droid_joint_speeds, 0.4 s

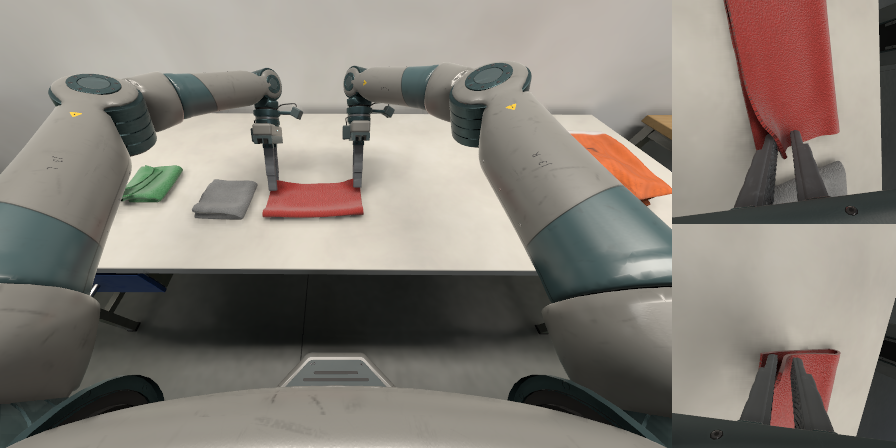R joints 97 4 -116 47 -48 102 -53, 645 -63 830, -53 0 -85, -85 -1 53, 18. L joints 95 21 -108 60 122 -104 -52, 633 185 829, -53 0 -85, -85 -1 53, 18. Torso joints 571. Base. Head 0 52. Camera 132 1 1289, 61 0 -79, 0 -100 0

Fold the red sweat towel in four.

[0.07, 0.06, -0.01, 0.19, -0.09, -0.21, 0.07, 0.86, 0.05, 0.06, 0.02, 0.15, -0.10, 0.16, 0.06, 0.86, 0.000, 0.000, 0.000, 0.000, 0.00, 0.00]
